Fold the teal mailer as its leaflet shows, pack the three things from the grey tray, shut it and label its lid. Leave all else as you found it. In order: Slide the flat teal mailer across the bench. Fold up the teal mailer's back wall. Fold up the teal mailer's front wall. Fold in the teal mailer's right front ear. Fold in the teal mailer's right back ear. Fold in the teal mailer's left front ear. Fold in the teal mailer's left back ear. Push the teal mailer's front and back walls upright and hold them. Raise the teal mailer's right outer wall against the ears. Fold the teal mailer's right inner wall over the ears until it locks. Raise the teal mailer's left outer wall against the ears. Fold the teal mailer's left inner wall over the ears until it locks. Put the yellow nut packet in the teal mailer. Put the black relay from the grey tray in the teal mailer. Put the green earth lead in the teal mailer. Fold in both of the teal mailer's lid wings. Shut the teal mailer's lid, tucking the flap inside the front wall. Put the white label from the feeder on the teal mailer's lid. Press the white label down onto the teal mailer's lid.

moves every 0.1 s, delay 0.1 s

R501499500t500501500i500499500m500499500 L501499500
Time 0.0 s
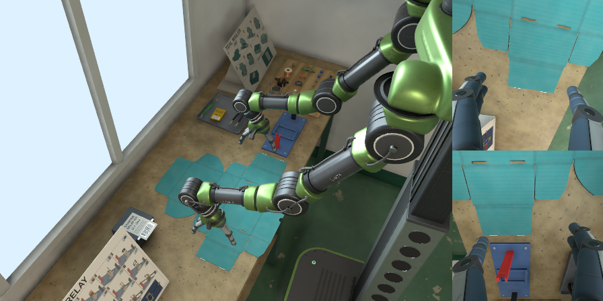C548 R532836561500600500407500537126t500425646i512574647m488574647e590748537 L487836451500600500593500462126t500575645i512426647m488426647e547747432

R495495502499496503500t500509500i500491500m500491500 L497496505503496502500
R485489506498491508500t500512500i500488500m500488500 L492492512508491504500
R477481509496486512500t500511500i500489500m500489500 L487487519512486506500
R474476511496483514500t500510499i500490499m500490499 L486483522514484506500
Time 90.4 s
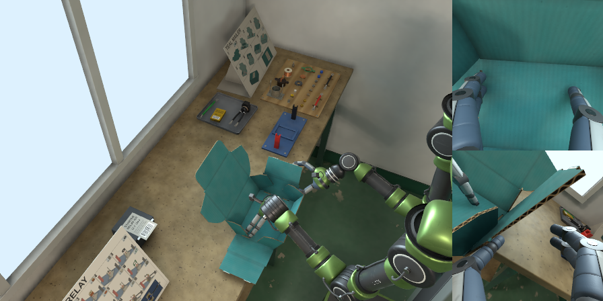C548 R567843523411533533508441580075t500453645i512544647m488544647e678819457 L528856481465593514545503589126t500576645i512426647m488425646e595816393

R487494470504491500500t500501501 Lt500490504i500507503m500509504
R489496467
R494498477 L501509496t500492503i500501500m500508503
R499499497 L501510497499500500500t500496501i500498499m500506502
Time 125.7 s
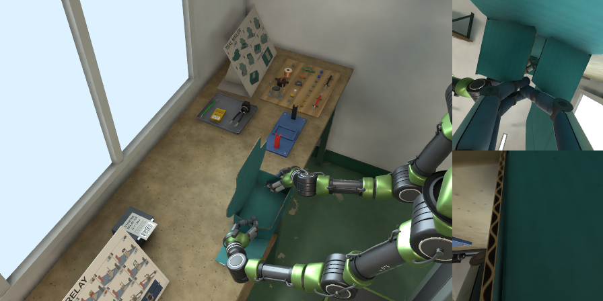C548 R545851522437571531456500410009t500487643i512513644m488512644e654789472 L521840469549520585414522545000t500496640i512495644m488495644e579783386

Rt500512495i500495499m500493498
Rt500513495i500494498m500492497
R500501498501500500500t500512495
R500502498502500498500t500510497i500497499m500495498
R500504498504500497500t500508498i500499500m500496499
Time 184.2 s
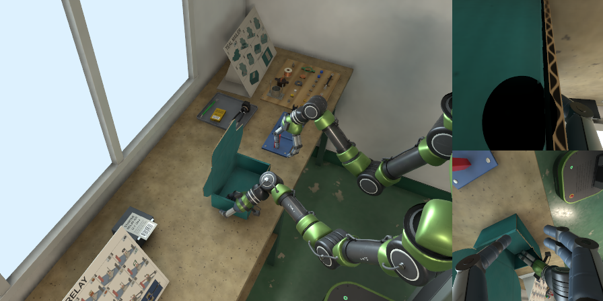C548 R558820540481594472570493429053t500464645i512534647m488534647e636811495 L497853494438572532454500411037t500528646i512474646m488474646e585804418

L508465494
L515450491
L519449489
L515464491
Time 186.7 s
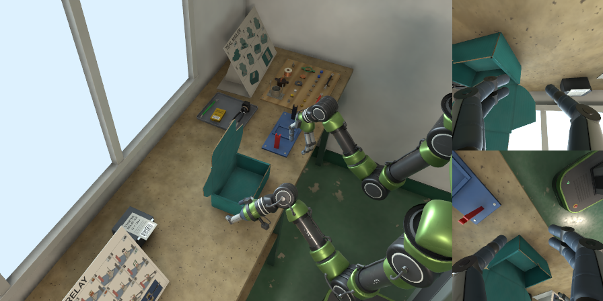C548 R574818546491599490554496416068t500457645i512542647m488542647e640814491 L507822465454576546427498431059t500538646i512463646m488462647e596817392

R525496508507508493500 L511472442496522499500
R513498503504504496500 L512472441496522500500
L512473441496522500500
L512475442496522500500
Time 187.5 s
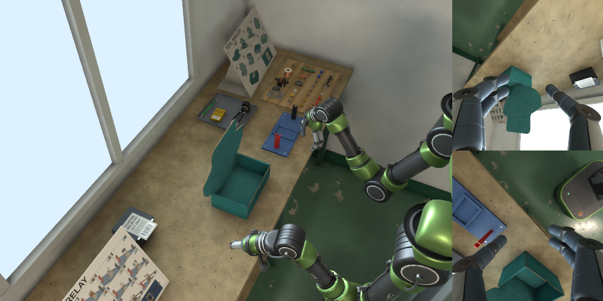C548 R584817549500600499544499410068t500457645i512542647m488542647e642815490 L515804425483581556403495477059t500538646i512463646m488462647e601819377

L514476443496522502500
L515475443496522502500
L516476442496522502500
L516477445496521502500
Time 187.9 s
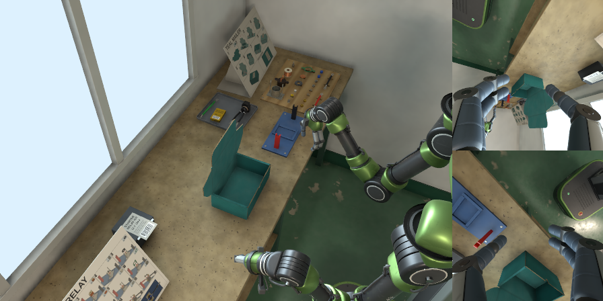C548 R584817549500600499544499410068t500457645i512542647m488542647e642815490 L520795405495583555400492504059t500538646i512463646m488462647e593818373

L512484461497515501500
hold
L503497495
hold
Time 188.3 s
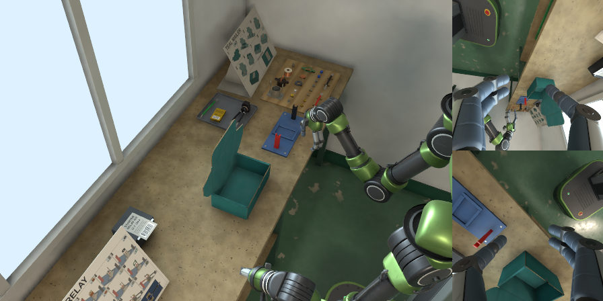C548 R584817549500600499544499410068t500457645i512542647m488542647e642815490 L524789390504585552403491523059t500538646i512463646m488462647e585816367

L501499501500500500500
hold
hold
R501499500
R501500501 L501500501
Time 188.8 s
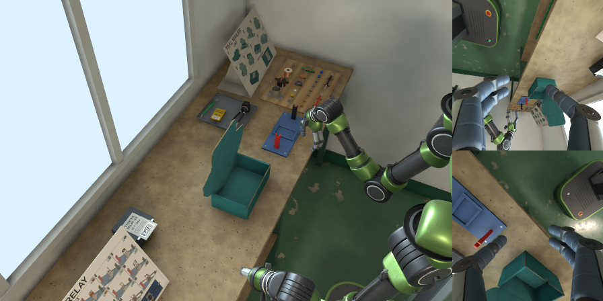C548 R584817549500600499544499410068t500457645i512542647m488542647e642815490 L524789390505585552403491524059t500538646i512463646m488462647e585816367

hold
hold
hold
hold
B500498501
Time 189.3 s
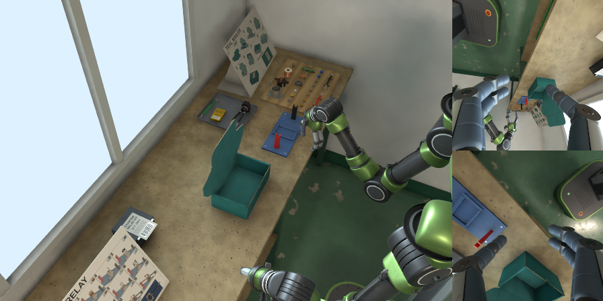C548 R584817549500600499544499410068t500457645i512542647m488542647e642815490 L524789391505585552403491524059t500538646i512463646m488462647e585816367

B500494504
B500486509
B500478514
B500471519
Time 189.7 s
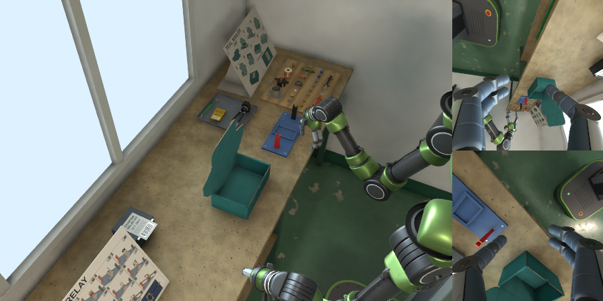C548 R583817551501600500545500411068t500457645i512542647m488542647e642815492 L526790391504585552403491522059t500538646i512463646m488462647e587816368

B500465523
B501458528
B501452532
B501447535
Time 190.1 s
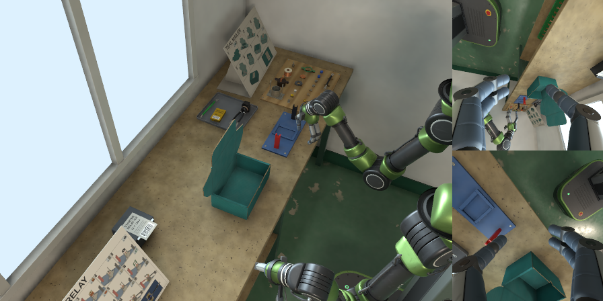C548 R580817560500600500552499414068t500457645i512542647m488542647e644815504 L536789396500585552401491514059t500538646i512463646m488462647e596816377

B501443538
B502438541
L501499501 B502434544
B503431546
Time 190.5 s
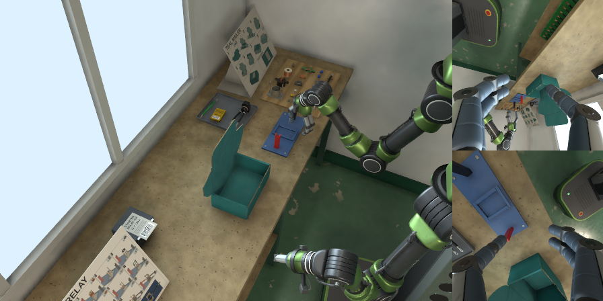C548 R575817572501600500561499421068t500457645i512542647m488542647e644815524 L550789404494585552400491503059t500538646i512463646m488462647e612816392

B503429547
B503428548
B502427548
B502427548
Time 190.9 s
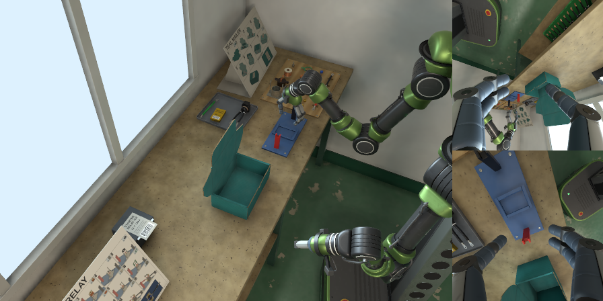C548 R566817587501600500572499431068t500457645i512542647m488542647e642815548 L565789417486585550401491489059t500538646i512463646m488462647e628816413

B502428548
B503430547
B503432546
B502434544
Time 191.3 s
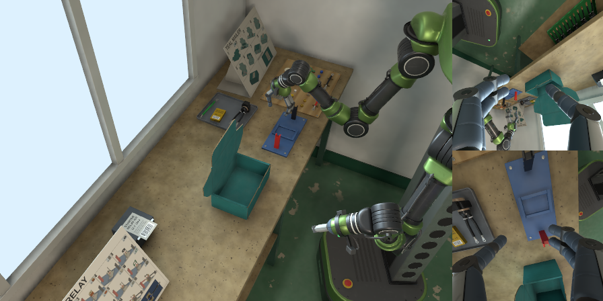C548 R555817600501600500581499442068t500457645i512542647m488542647e636815573 L578789432479585548404491475059t500538646i512463646m488462647e641816437

B502438541
B501443538
B501448535
B501453531
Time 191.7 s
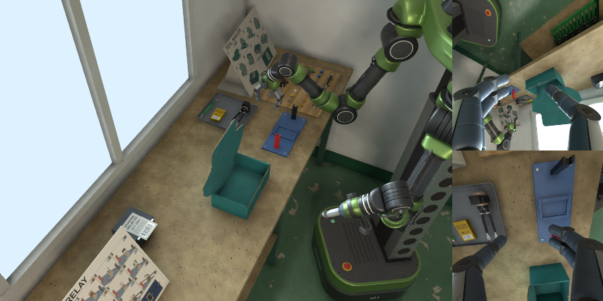C548 R544817610501600500588499452068t500457645i512542647m488542647e627815593 L587789446474586545407491463059t500538646i512463646m488462647e650816459

B501459527
B500465523
B500472519
B500479514
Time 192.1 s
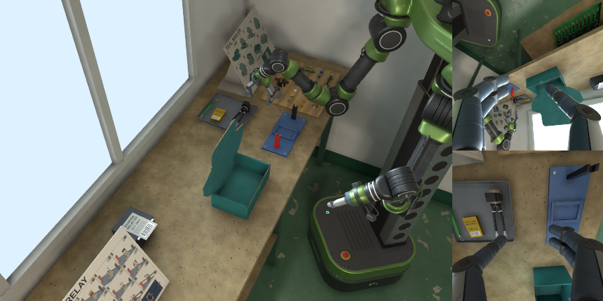C548 R537817616501600500591499459068t500457645i512542647m488542647e620815606 L593789456470586543411491456059t500538646i512463646m488462647e654816474

B500487509
hold
hold
hold
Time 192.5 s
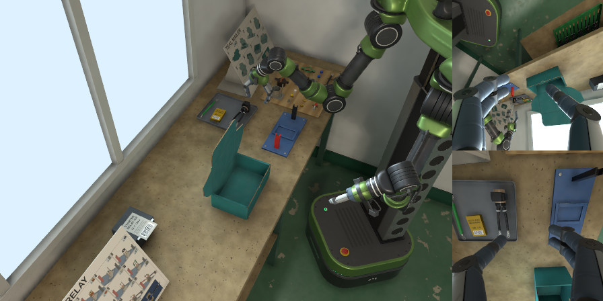C548 R535817617501600500592499461068t500457645i512542647m488542647e618815610 L594789458469586542412491454059t500538646i512463646m488462647e655816480

hold
hold
hold
R483509506499500501500
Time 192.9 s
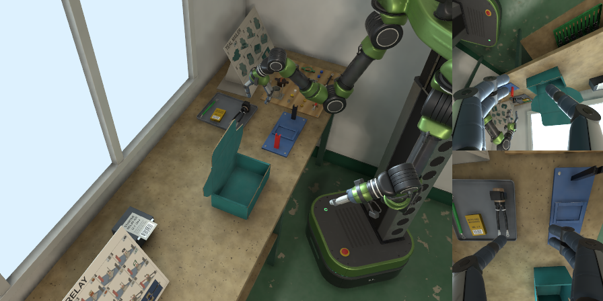C548 R535817617501600500592499461068t500457645i512542647m488542647e618815610 L594789458469585542412491454059t500538646i512463646m488462647e655816479

R465517510498500501500
R452524513497500501500
R448526514497500502500
R448526515497500502500
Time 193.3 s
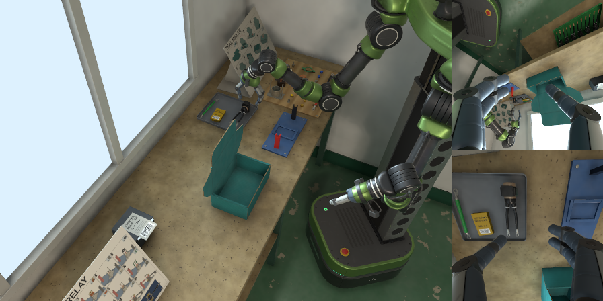C548 R523823620500600498592499461068t500457645i512542647m488542647e613813611 L594789458469585542412491454059t500538646i512463646m488462647e655816480

R448526515497500502500
R449525515496500503500
R449525515496500503500
R448525515497500503500
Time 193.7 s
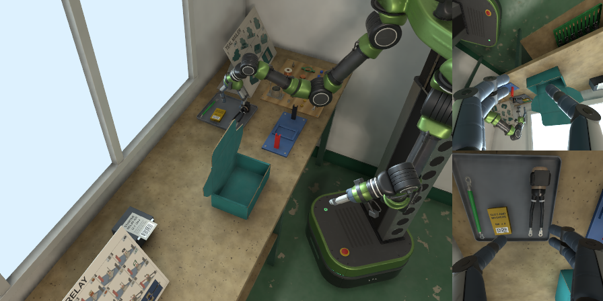C548 R504832625499600493592499461068t500457645i512542647m488542647e603808614 L594789458469585542412491454059t500538646i512463646m488462647e655816480

R451524514497500503500
R466517510
hold
hold
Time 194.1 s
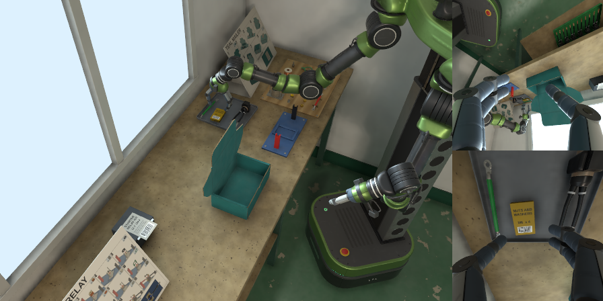C548 R489840629497599490592499461068t500457645i512542647m488542647e592800617 L594789458469585542412491454059t500538646i512463646m488462647e655816480

hold
hold
hold
hold
R500500500
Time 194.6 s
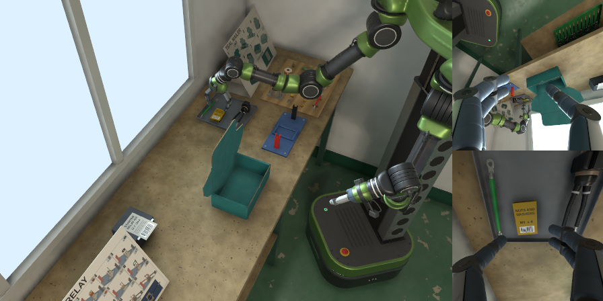C548 R489840629496599490592500461068t500457645i512542647m488542647e592800618 L594789458469585542412491454059t500538646i512463646m488462647e655816480

hold
R500499499
hold
hold
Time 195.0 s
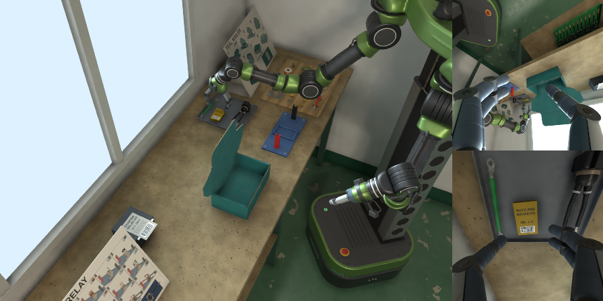C548 R489840629496599490592500461068t500457645i512542647m488542647e592800618 L594789458469585542412491454059t500538646i512463646m488462647e655816480

hold
R501519504500501500500
R501537506
R502541506
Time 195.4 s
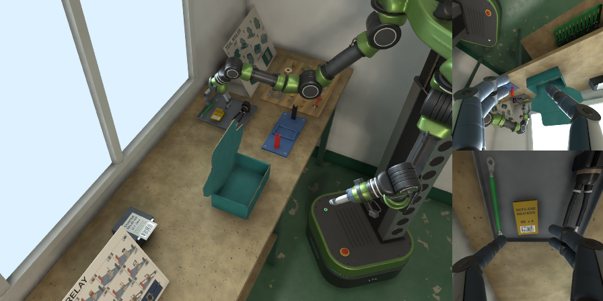C548 R488841629496599490592500461068t500457645i512542647m488542647e592800618 L594789458469585542412491454059t500538646i512463646m488462647e655816480

R501529503
R501518501
R501513500
R502508500
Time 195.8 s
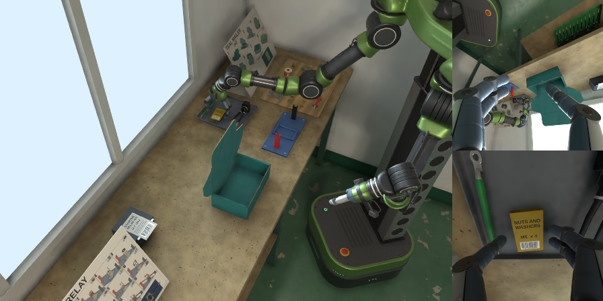C548 R488853631496599490592500461068t500457645i512542647m488542647e592800618 L594789458469585542412491454059t500538646i512463646m488462647e655816480

hold
hold
Rt500504500i500496500m500496500
Rt500505500i500495500m500495500
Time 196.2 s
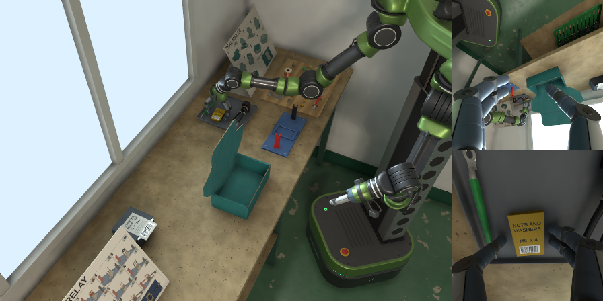C548 R488855631496599490592500461068t500457645i512542646m488542647e593800618 L594789458469585542412491454059t500538646i512463646m488462647e655816480

Rt500505500m500495500
Rt500505500i500495500m500495500
Rt500505500i500495500m500495500
Rt500505500i500495500m500495500
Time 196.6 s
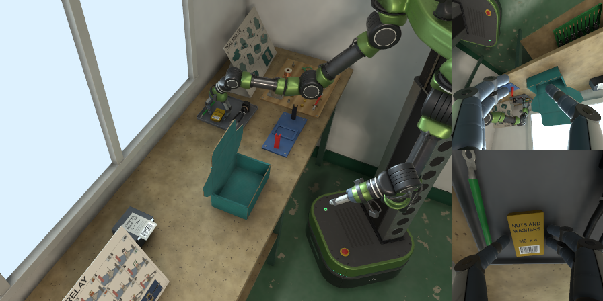C548 R489855631496599490592500460058t500463645i512539646m488536647e593800618 L594789458469585542412491454059t500538646i512463646m488462647e655816480

Rt500505500i500495500m500495500
Rt500505500i500495500m500495500
Rt500505500m500495500
Rt500499500i500495500m500500499
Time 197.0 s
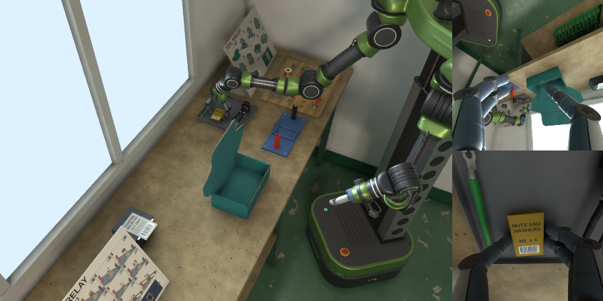C548 R489855631496599490592500460050t500468646i512536646m488532647e593800618 L594789458469585542412491454059t500538646i512463646m488462647e655816480

Rt500502499i500499500m500498499
Rt500506499i500497500m500495499
Rt500510498i500495500m500492499
hold
Ri500494499m500490498
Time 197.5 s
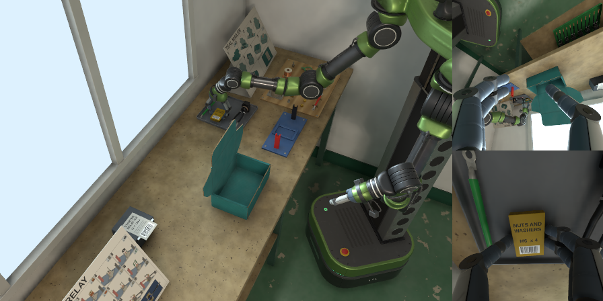C548 R489855631496599490592500460047t500470645i512535646m488533646e593800618 L594789458469585542412491454059t500538646i512463646m488462647e655816480

Rm500489498
hold
Ri500495500
hold
hold
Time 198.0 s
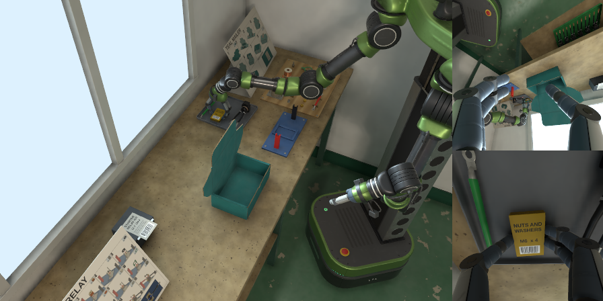C548 R489855631496599490592500460045t500471645i512534646m488532646e593800618 L594789458469585542412491454059t500538646i512463646m488462647e655816480

R500494500
R500487500
R500471500
R501460500
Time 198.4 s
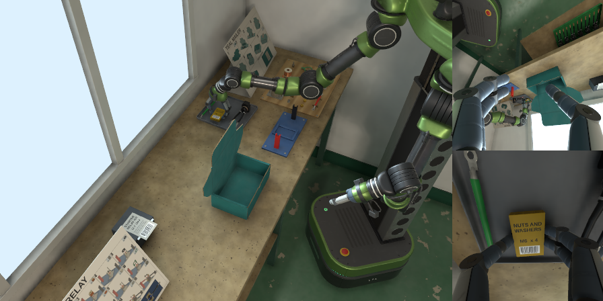C548 R488854631496599490592500460045t500470645i512533646m488532646e593800618 L594789458469585542412491454059t500538646i512463646m488462647e655816480

R501466500
R501481500
hold
hold
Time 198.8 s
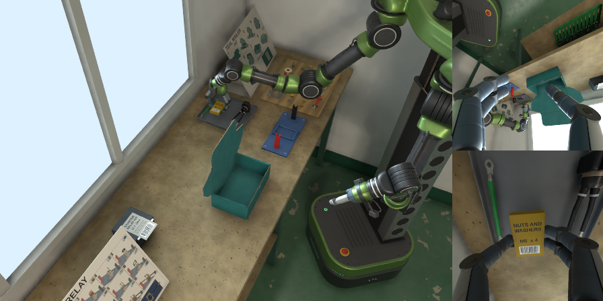C548 R488843631496599490592500460045t500470645i512533646m488532646e592800618 L594789458469585542412491454059t500538646i512463646m488462647e655816480

R501499501
R504499498
R515497483502501501500
R528495465503501502500
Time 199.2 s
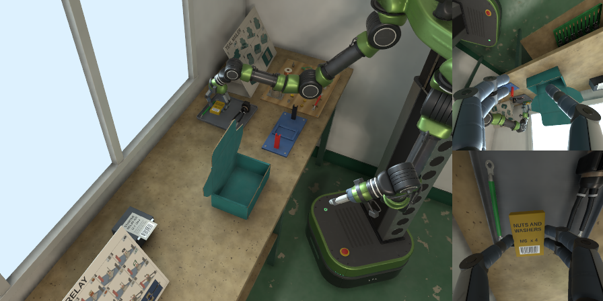C548 R489843631496599490592500460045t500470645i512533646m488532646e592800618 L594789458469585542412491454059t500538646i512463646m488462647e655816480

R538493452504502503500
R542492448505502503500
R543492448505502503500
R543491448504502503500
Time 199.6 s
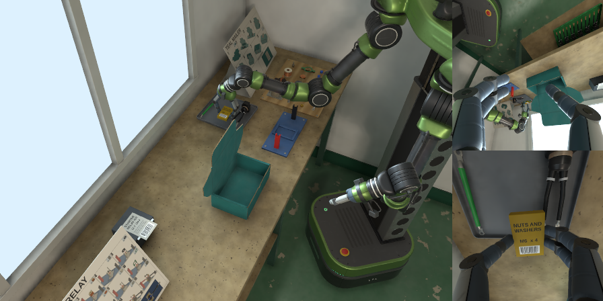C548 R499841617492600495591505459045t500470645i512533646m488532646e603808611 L594789458470585542412491454059t500538646i512463646m488462647e655816480

R542491448503502503500
R541490448503501503500
R539489447503501503500
R538488447502500503500
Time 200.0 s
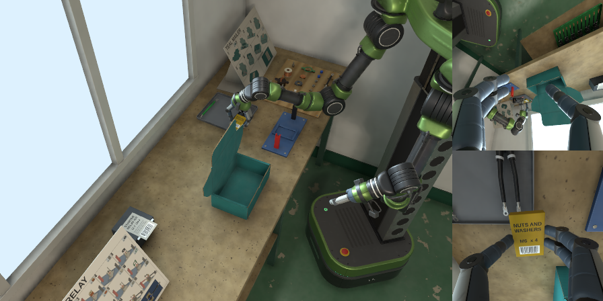C548 R514838598488599500590511457045t500470645i512533646m488532646e616814605 L594789458470585542412491454059t500538646i512463646m488462647e655816479

R534486445501500503500
R529484444501500503500
R522482441501500503500
R514480440500500503500
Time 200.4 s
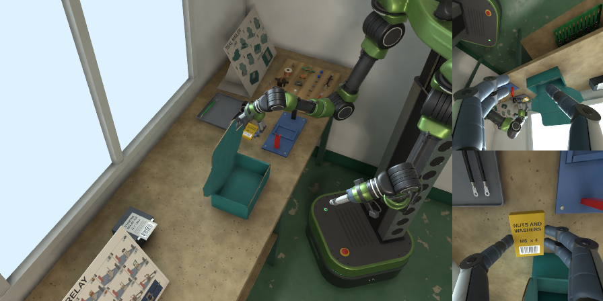C548 R526833579484599503589516457045t500470645i512533646m488532646e624816600 L594789458469585542412491454059t500538646i512463646m488462647e655816479

R503480439499500502500
R493482439498500502500
R484485439
R479490440
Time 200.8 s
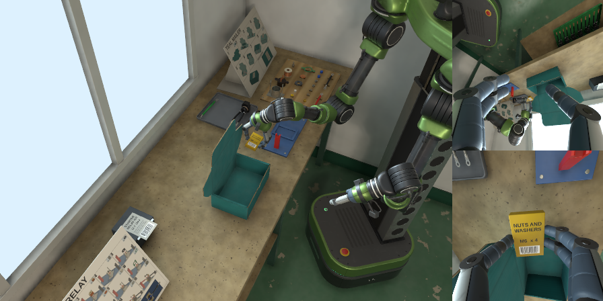C548 R527827558480598502588519457045t500470645i512533646m488532646e619813591 L594789458469585542412491454059t500538646i512463646m488462647e655816480

R476496441499499501500
R474500442498499501500
R473504443
R471505443498500501500
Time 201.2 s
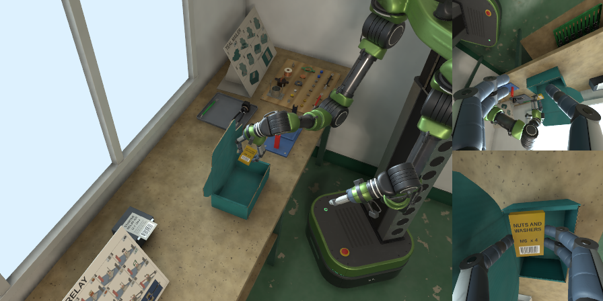C548 R519825536480598501588519457045t500470645i512533646m488532646e609805578 L594790458469585542412491454059t500538646i512463646m488462647e655816480

R470507444498499501500
R472511447
R480525464498499501500
R489539483
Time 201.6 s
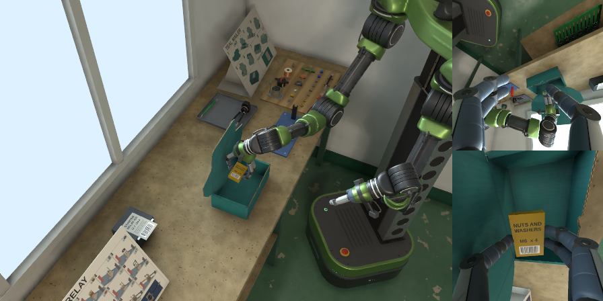C548 R508828516479598500589519458045t500470645i512533646m488532646e599792565 L594790458469585542412491454059t500538646i512463646m488462647e655816480

R496551498
R498552503
R500542504
R501529502
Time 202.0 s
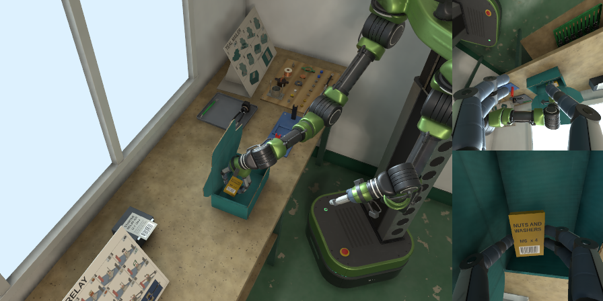C548 R505843511479598499589519458045t500470645i512533646m488532646e597788563 L594789458469585542412491454059t500538646i512463646m488462647e655816480

R501519501
R501514502
R501509502
hold
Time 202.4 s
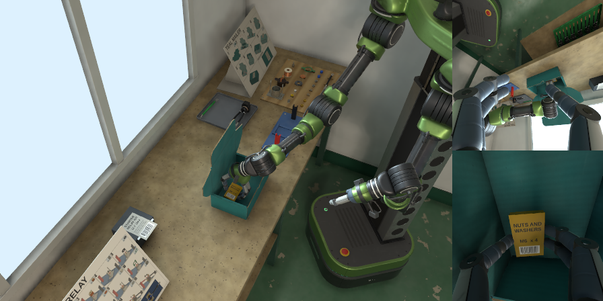C548 R505853512478598499589519458045t500470645i512533646m488532646e596787562 L594790458469585542412491454059t500538646i512463646m488462647e655816480

hold
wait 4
R501498502
hold
R501498502
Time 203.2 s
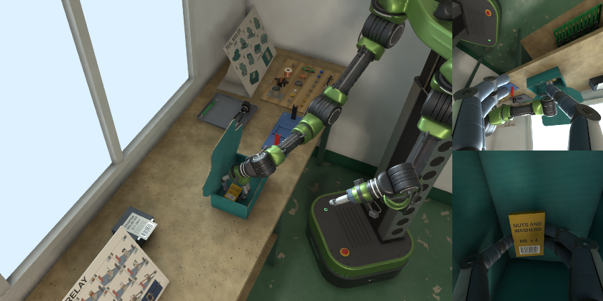C548 R505854512478598499589519458045t500470645i512533646m488532646e596787562 L594790458469585542412491454059t500538646i512463646m488462647e655816480

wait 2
Rt500504499i500498499m500495499
Rt500501500i500499500m500499500
Rt500499500i500502500m500502500
Rt500497500i500503500m500503500
